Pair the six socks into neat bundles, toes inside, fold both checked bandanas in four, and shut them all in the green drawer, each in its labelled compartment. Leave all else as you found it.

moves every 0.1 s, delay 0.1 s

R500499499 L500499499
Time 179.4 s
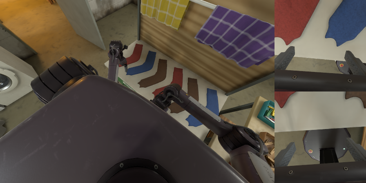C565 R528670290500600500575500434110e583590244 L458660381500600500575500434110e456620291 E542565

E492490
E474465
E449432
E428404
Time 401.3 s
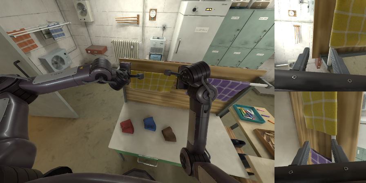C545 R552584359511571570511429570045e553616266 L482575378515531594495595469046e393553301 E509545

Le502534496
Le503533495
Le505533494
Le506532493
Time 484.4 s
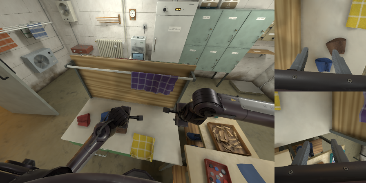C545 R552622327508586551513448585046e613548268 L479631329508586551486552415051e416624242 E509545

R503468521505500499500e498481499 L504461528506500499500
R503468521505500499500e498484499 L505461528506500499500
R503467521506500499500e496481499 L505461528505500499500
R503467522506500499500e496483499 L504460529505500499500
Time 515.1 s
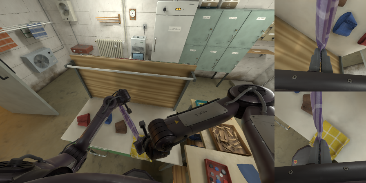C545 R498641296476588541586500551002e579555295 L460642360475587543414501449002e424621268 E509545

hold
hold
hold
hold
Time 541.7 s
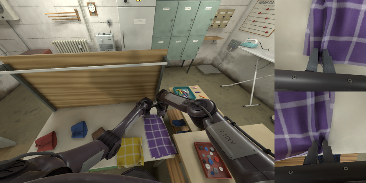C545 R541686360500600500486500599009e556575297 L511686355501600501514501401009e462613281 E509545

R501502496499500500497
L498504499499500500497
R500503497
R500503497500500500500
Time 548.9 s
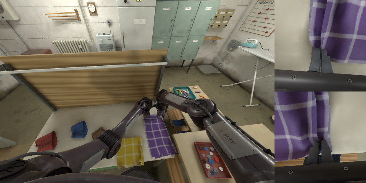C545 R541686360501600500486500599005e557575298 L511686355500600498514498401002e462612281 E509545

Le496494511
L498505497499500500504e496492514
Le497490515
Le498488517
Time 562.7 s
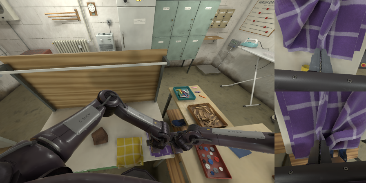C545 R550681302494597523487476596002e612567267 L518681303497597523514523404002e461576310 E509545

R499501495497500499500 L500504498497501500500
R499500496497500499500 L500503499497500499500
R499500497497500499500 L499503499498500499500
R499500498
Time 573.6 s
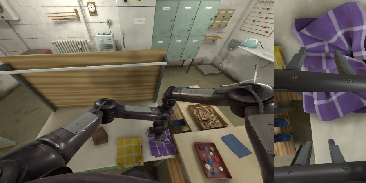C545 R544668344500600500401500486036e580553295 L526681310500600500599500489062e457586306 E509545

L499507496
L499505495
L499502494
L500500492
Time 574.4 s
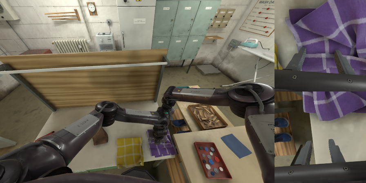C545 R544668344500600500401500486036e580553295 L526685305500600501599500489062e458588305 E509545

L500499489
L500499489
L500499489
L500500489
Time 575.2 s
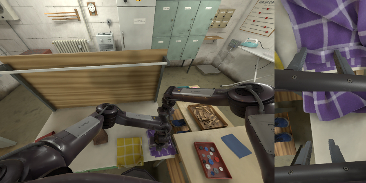C545 R544668344500600500401500486036e580553295 L527685296500600500599500489059e458591303 E509545

L500499488
L500499488
L501499487
L501499487
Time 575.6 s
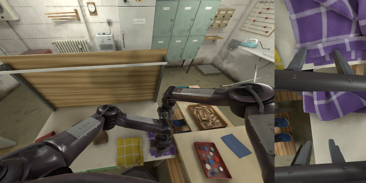C545 R544668344500600500401500486036e580553295 L528685291500600500599500489059e459592302 E509545

L501499487e499509493
L500499487e498513491
L500499487e498512491
L500498488500501500500e499511492
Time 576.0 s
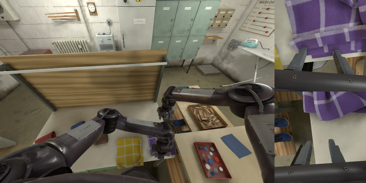C545 R544668344500600500401500486036e579553295 L528685286500600500599500489059e459596299 E509545

L500496488500502500500e499509493
L499492489500503500500e499507495
L499489490500504500500e499504497
L498489492500505500500e499502499
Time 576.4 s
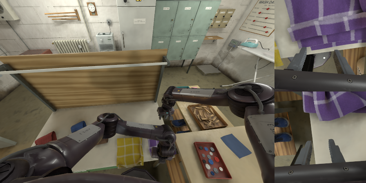C545 R544668344500600500401500486036e579553295 L529683281500600500599500487059e459600296 E509545

L498489494500505499500
L498492495500504499500
L499495497500503500500
hold
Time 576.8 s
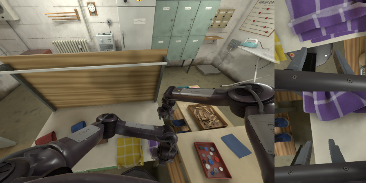C545 R544668344500600500401500486036e580553295 L528679278501600500598499480059e458600296 E509545

L499499499
hold
hold
hold
L498498499500502500493e501494504
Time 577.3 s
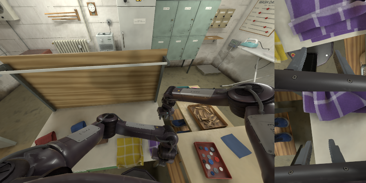C545 R544668344500600500401500486036e580553295 L528678278500600500598500479059e458600296 E509545

L498496500500504500500e502491507
L498495502500506500500e502488509
L497495504500509500493e502484511
L497494506500513500500e502480513
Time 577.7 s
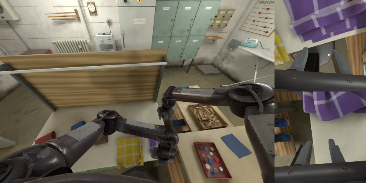C545 R544668344500600500401500486036e579553295 L528677279500600500596500471046e459597299 E509545

L497493507500515500493e503479513
L496493507500515500500e502478513
L496494507500515500493e502478512
L497494508500515500500e502478511
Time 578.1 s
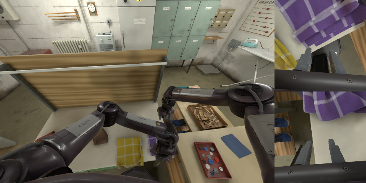C545 R544668344500600500401500486036e579553295 L527674282500600500587500451032e460588304 E509545

L496495508500515500500e502479509
L496497508500515500500e500484507
L496498508500515500500
L496499509500514500500
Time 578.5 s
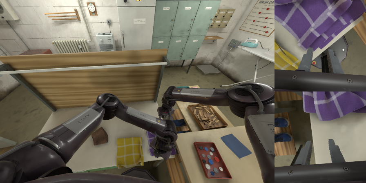C545 R544668344500600500401500486036e579553295 L526673286500600500575500434031e461579308 E509545

L496499509500515500500
L496499509500515500500
L496499509500515500500
L496500509500515499500
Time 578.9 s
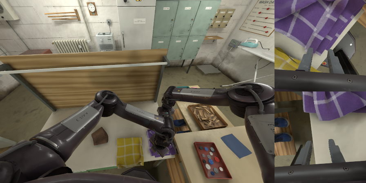C545 R544668344500600500401500486036e580553295 L524673290500600500556500417031e459576310 E509545

L496500509500515499500
L495499509501515500500
L496499509501515500500
L496499508500515500500e500489503
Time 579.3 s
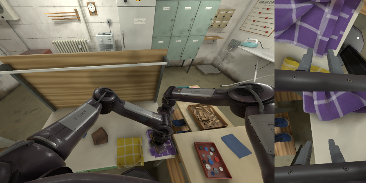C545 R544668344500600500401500486036e580553295 L523673295500600501535500406031e458574311 E509545

L496500509500514500500e500492502
L497501510500515500500e496499501
L496502511500515500500
L496503511500513500500
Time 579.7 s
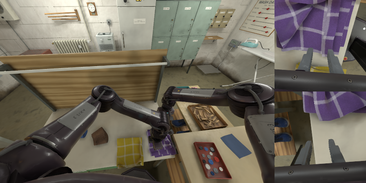C545 R544668344500600500401500486036e579553295 L521674299500600500513500401031e457571312 E509545

L496503510500511500500
L497502507500508500500
L498501504500505500500
hold
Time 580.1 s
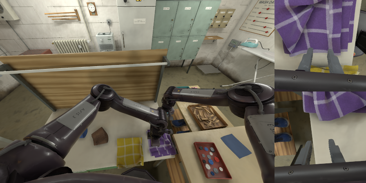C545 R544668344500600500401500486036e580553295 L520675303500600500498500400031e456570312 E509545

hold
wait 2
L500501498500499499493
L502502497500498499500
L505504496500496500500
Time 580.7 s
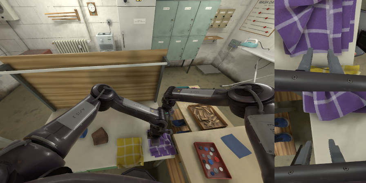C545 R544668344500600500401500486036e580553295 L521675303500600500497500400031e456570312 E509545

L507505494500494500500
L509507493501493500500
L510508492501492500493
L509509494500493500500
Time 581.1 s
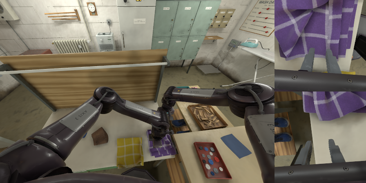C545 R544668344500600500401500486036e580553295 L524678301500600500506500400024e459573310 E509545

L507508495500495500496
L504508496500497499500
L502508496
L500507498
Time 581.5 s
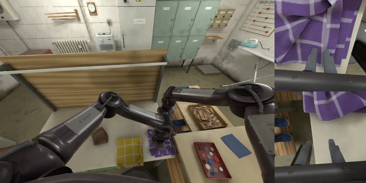C545 R544668344500600500401500486036e579553295 L527682299500600500514500401013e463577308 E509545

L499505498
L499503498
L499502499
L499501499
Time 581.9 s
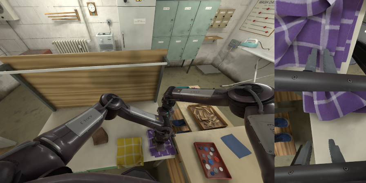C545 R544668344500600500401500486036e579553295 L528684299501600500514500401013e463579307 E509545

hold
hold
hold
L499500499
L499501499
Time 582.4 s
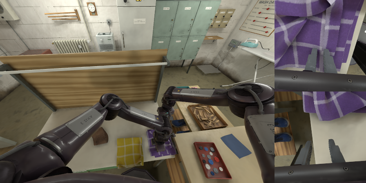C545 R544668344500600500401500486036e579553295 L528685299501600500514500401013e463579307 E509545

hold
L499501500
L499501500
L499501499
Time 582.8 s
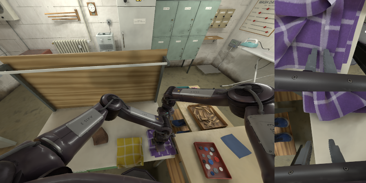C545 R544668344500600500401500486036e579553295 L528686299501600500514500401013e464579307 E509545

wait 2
L499500499500500500540
L499500499500500500540
L499501499500500500540
L499501499500500500540
L499500498500500500539
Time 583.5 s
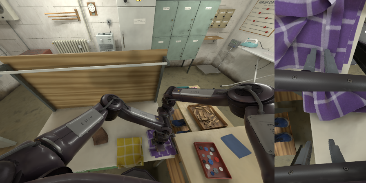C545 R544668344500600500401500486036e579553295 L528686299501600500514500401024e464580307 E509545

hold
hold
L499501499
L499501498
L500501495
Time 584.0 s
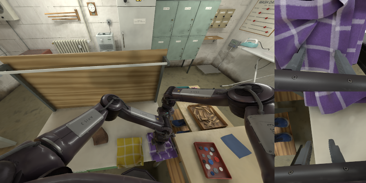C545 R544668344500600500401500486036e579553295 L528686299500600500514500401063e464580307 E509545

L500501491
L500501489
L500501488
L501501488
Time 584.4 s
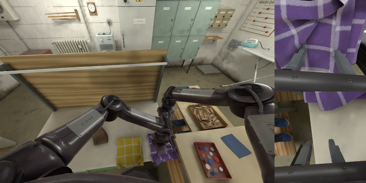C545 R544668344500600500401500486036e580553295 L528686296500600500514500401063e464580306 E509545

L500501489
L499501493
hold
hold
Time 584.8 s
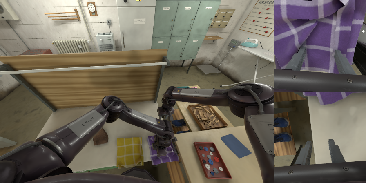C545 R544668344500600500401500486036e579553295 L529686293501600500514500401063e465581306 E509545

hold
hold
hold
hold
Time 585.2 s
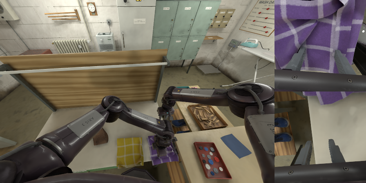C545 R544668344500600500401500486036e579553295 L529686293501600500514500401063e465581306 E509545

hold
hold
hold
L499501498500500500500
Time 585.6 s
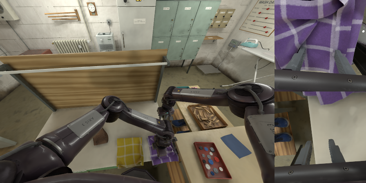C545 R544668344500600500401500486036e579553295 L529686293501600500514500401063e465581306 E509545

L499501498499500500500
L499501498498500500500
hold
hold
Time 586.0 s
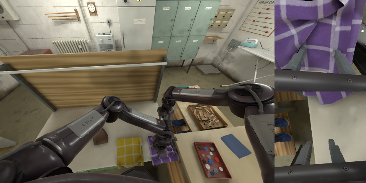C545 R544668344500600500401500486036e580553295 L529686293500600498514498401063e465581306 E509545

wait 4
L498501498499500500540
L498502498499500500540
L499502498499500500540
L498501498499500500540
L498502500500500500536
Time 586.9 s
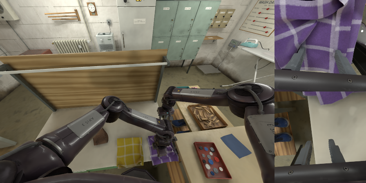C545 R544668344500600500401500486036e580553295 L529686292500600498514498401071e465581306 E509545

hold
hold
L497501500
hold
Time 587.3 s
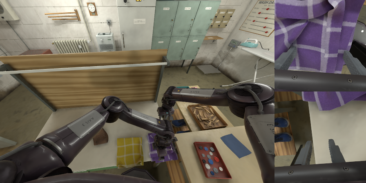C545 R544668344500600500401500486036e579553295 L529686293500600499514499401106e465581306 E509545

hold
L498502500
L497502504
L497502507
L497502509
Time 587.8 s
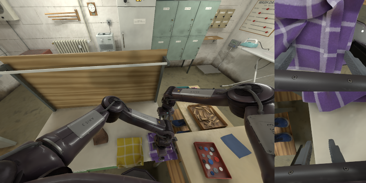C545 R544668344500600500401500486036e579553295 L529686293500600499514499401107e465581306 E509545

R499500500 L497501509
L496502508
L497502506
L497501504
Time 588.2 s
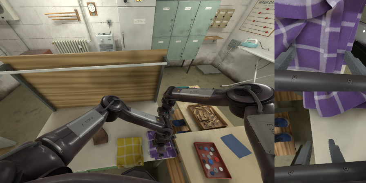C545 R544668344500600500401500486036e579554295 L528686297500600499514499401107e464581306 E509545

hold
hold
hold
hold
L498501499498500499500
